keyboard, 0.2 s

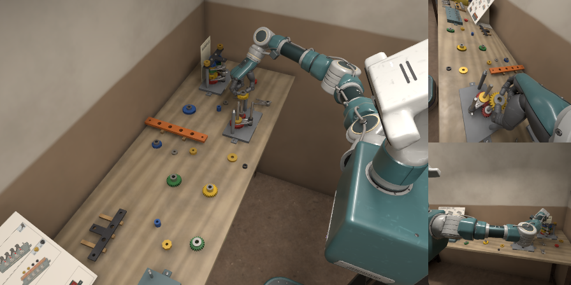R 112 782 968, 8 98 -21, -93 0 -38, 11, tips 17 28 107, 18 64 108, 6 45 63, -10 43 56, -22 42 50. Base. Camera 924, 0 74 67, 100 0 0

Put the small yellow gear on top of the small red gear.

> f16 x11
